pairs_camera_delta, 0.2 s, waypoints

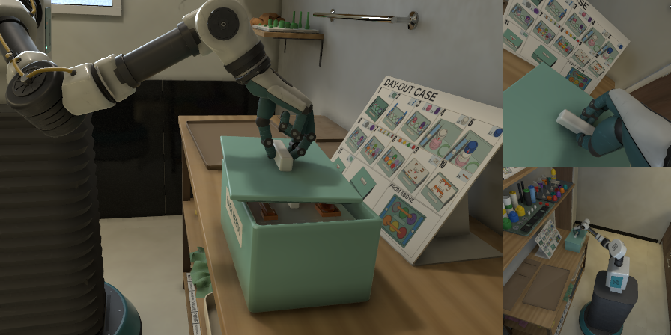R 51 -28 726, -5 94 34, 99 1 10, 16, tips 15 30 124, 24 60 126, 6 61 126, -10 43 56, -22 42 51. Base. Camera 1186, 4 -94 -34

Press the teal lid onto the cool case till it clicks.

position x=+18 y=+8 z=-17 rotation rx=+0.2 ry=-5.5 rz=-2.4 grip=-15 thumb thumb_x=+2 thumb_y=+12 thumb_z=-3 index index_x=-1 index_y=-8 index_z=-2 middle middle_x=+0 middle_y=-4 middle_z=-2 ring ring_x=+0 ring_y=+0 ring_z=+0 little little_x=+0 little_y=+0 little_z=+0 | base forward=+0 left=+0 turn_left=+0.0
